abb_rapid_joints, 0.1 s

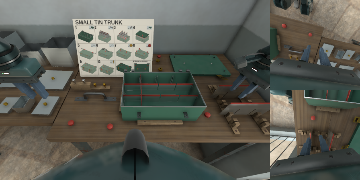R joints 102 77 -100 109 -87 91 -76, 404 -382 948, 0 0 -100, 95 31 0, 28. L joints -28 116 31 124 110 -78 45, 354 307 990, 0 0 -100, 0 100 0, 30. Torso joints 358. Base. Head 0 48. Camera 108 0 1284, 67 0 -74, 0 -100 0
T_ROB_R: MoveAbsJ [102.1,76.5,-99.6,109.1,-86.6,91.1,-75.9], vmax, fine, tool0;
T_ROB_R: g_MoveTo 28.2;
T_ROB_L: MoveAbsJ [-27.6,116.0,30.9,124.3,109.6,-77.8,45.2], vmax, fine, tool0;
T_ROB_L: g_MoveTo 30.0;
Set_torso [358.4];
Set_base [0.0,0.0,0.0];
Set_head [0.0,48.1];

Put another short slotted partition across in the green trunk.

T_ROB_R: MoveAbsJ [101.5,82.7,-98.6,105.2,-88.2,92.6,-73.9], vmax, fine, tool0;
Set_base [-0.1,-0.1,0.0];
Set_head [0.1,48.0];
